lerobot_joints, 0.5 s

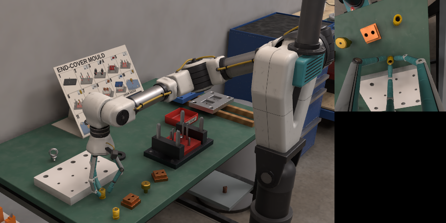R joints 66 -4 -91 82 66 -87 42, 488 207 880, 0 0 -100, 71 71 0, 26, tips 0 -20 199, 17 10 199, -15 9 200. Torso joints 469. Base. Camera -415 1076 1735, 55 -73 -42, -79 -61 3
{"j1.pos": 66.1, "j2.pos": -4.4, "j3.pos": -91.3, "j4.pos": 81.6, "j5.pos": 65.8, "j6.pos": -87.4, "j7.pos": 41.9, "grip.pos": 15, "thumb_x.pos": 0.0, "thumb_y.pos": -20.4, "thumb_z.pos": 199.2, "index_x.pos": 17.0, "index_y.pos": 9.9, "index_z.pos": 199.3, "middle_x.pos": -15.4, "middle_y.pos": 8.7, "middle_z.pos": 199.7, "t1.pos": 468.8, "forward.pos": 0.0, "left.pos": 0.0, "turn_left.pos": 0.0}

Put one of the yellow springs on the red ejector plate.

{"j1.pos": 66.2, "j2.pos": -4.4, "j3.pos": -91.3, "j4.pos": 81.7, "j5.pos": 65.9, "j6.pos": -87.4, "j7.pos": 41.9, "grip.pos": 1, "thumb_x.pos": 0.0, "thumb_y.pos": -14.5, "thumb_z.pos": 198.4, "index_x.pos": 10.1, "index_y.pos": 5.4, "index_z.pos": 199.4, "middle_x.pos": -7.1, "middle_y.pos": 4.2, "middle_z.pos": 198.2, "t1.pos": 468.8, "forward.pos": 0.0, "left.pos": -0.1, "turn_left.pos": 0.0}
